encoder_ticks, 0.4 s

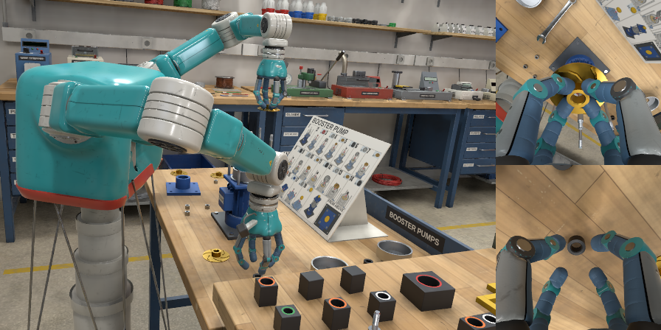R joints 91 61 -100 109 92 -64 -47, 438 -243 44, -1 0 -100, -37 93 0, 38, tips 0 -26 124, 26 0 123, 0 26 123, -26 0 123. L joints 122 58 -90 98 -57 90 86, 432 161 325, 0 0 -100, 92 39 0, 15, tips 0 14 122, 14 0 122, 0 -15 122, -15 0 122. Torso joints 350. Base. Camera 442 -1094 498, -4 96 -27, 100 7 7
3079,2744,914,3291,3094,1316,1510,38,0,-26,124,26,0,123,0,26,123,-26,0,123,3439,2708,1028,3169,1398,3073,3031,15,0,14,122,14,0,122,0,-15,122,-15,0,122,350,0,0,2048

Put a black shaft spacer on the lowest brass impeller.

3080,2744,914,3292,3094,1315,1511,38,0,-26,124,25,0,123,0,25,124,-26,0,124,3457,2574,1046,3179,1409,3012,3167,0,0,2,116,-3,0,113,0,3,112,3,0,112,350,0,0,2048
